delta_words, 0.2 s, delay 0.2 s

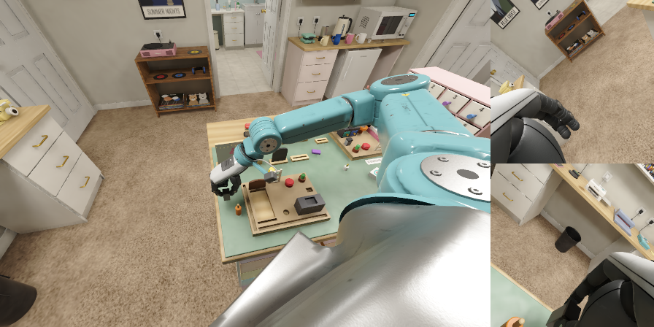R -57 458 305, 0 100 0, -99 0 -13, 6, tips 15 33 124, 16 62 125, 7 44 68. L -459 336 -19, 0 100 1, 37 1 -93, 60, tips 15 -9 125, 24 -84 125, 7 -84 125. Base. Head -42 47. Camera 532, 0 73 68, 100 0 0

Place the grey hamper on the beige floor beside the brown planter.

R right 84 up 21 away 13 ccw 1 close 6t501512496i502490497m500500496 L right 0 close 1t500499500i500501500m500501500 B500500500
